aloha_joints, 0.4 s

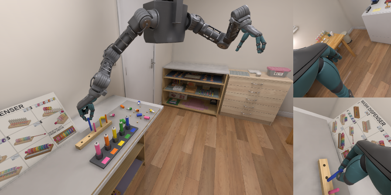R joints -34 35 35 92 9 -71 83, 209 -730 156, 1 0 -100, -18 -98 0, 0, tips 15 36 124, 16 56 126, 6 44 67, -10 41 60. L joints 50 39 -42 118 38 -98 49, 543 168 477, 0 0 -100, -100 0 0, 96, tips 15 12 123, 21 -106 124, 4 -106 125, -13 -107 122. Torso joints 726. Base. Camera 893 -798 570, -75 50 -43, 56 83 -1
[0.873, 0.684, -0.730, 2.051, 0.662, -1.705, 0.860, 1.00, 0.015, 0.012, 0.123, 0.021, -0.106, 0.124, 0.004, -0.106, 0.125, -0.013, -0.107, 0.122, -0.599, 0.607, 0.603, 1.602, 0.152, -1.245, 1.451, 0.00, 0.015, 0.036, 0.124, 0.016, 0.056, 0.126, 0.006, 0.044, 0.067, -0.010, 0.041, 0.060, 0.726, 0.000, 0.000, 0.000]

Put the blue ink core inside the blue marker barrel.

[0.871, 0.684, -0.731, 2.051, 0.660, -1.703, 0.860, 1.00, 0.015, 0.012, 0.123, 0.021, -0.106, 0.124, 0.004, -0.106, 0.125, -0.013, -0.107, 0.122, -0.650, 0.514, 0.535, 1.982, 0.058, -1.530, 1.563, 0.00, 0.015, 0.041, 0.123, 0.017, 0.051, 0.123, 0.006, 0.044, 0.067, -0.010, 0.041, 0.060, 0.727, 0.000, 0.000, 0.000]
